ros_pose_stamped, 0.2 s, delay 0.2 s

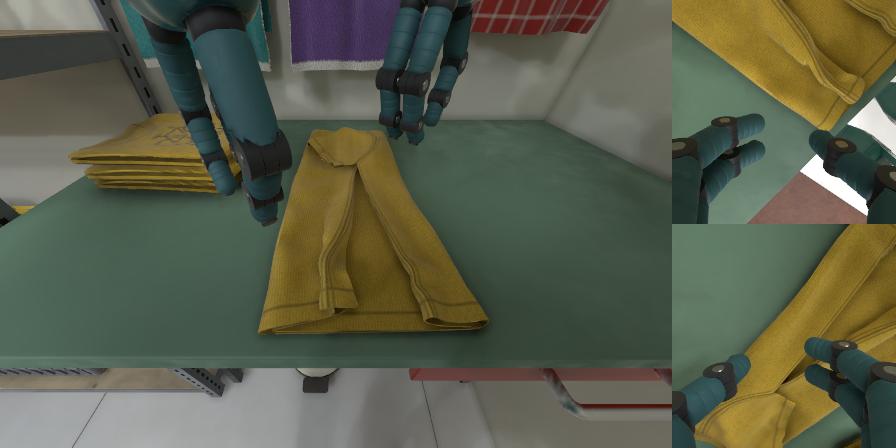R 443 -87 968, 0 -1 -100, -73 68 -1, 41, tips 0 -34 146, 12 23 147, -12 23 147. L 335 64 957, 0 0 -100, -81 -58 0, 33, tips 0 28 146, 12 -22 146, -12 -22 147. Base. Head 0 42. Camera 192 0 1047, 74 0 -67, 0 -100 0
right_pose: {position: {x: 0.4430, y: -0.0872, z: 0.9684}, orientation: {x: -0.400, y: 0.916, z: -0.003, w: 0.001}}
right_gripper: {position: 0.0405}
right_thumb: {thumb_x: 0.0000, thumb_y: -0.0342, thumb_z: 0.1459}
right_index: {index_x: 0.0115, index_y: 0.0233, index_z: 0.1470}
right_middle: {middle_x: -0.0115, middle_y: 0.0234, middle_z: 0.1471}
left_pose: {position: {x: 0.3348, y: 0.0641, z: 0.9573}, orientation: {x: 0.889, y: -0.458, z: -0.001, w: 0.001}}
left_gripper: {position: 0.0328}
left_thumb: {thumb_x: 0.0000, thumb_y: 0.0278, thumb_z: 0.1457}
left_index: {index_x: 0.0115, index_y: -0.0223, index_z: 0.1464}
left_middle: {middle_x: -0.0115, middle_y: -0.0218, middle_z: 0.1468}
base: {forward: 0.0000, left: 0.0000, turn_left: 0.000}
head: {pan: -0.001, tilt: 0.733}

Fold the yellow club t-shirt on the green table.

right_pose: {position: {x: 0.4030, y: -0.1022, z: 0.9629}, orientation: {x: -0.292, y: 0.956, z: -0.003, w: -0.011}}
right_gripper: {position: 0.0264}
right_thumb: {thumb_x: 0.0000, thumb_y: -0.0234, thumb_z: 0.1460}
right_index: {index_x: 0.0115, index_y: 0.0212, index_z: 0.1469}
right_middle: {middle_x: -0.0115, middle_y: 0.0208, middle_z: 0.1471}
left_pose: {position: {x: 0.3234, y: 0.0629, z: 0.9531}, orientation: {x: 0.943, y: -0.333, z: -0.012, w: 0.004}}
left_gripper: {position: 0.0256}
left_thumb: {thumb_x: 0.0000, thumb_y: 0.0244, thumb_z: 0.1453}
left_index: {index_x: 0.0115, index_y: -0.0210, index_z: 0.1468}
left_middle: {middle_x: -0.0115, middle_y: -0.0213, middle_z: 0.1469}
base: {forward: 0.0000, left: -0.0002, turn_left: 0.000}
head: {pan: -0.002, tilt: 0.733}
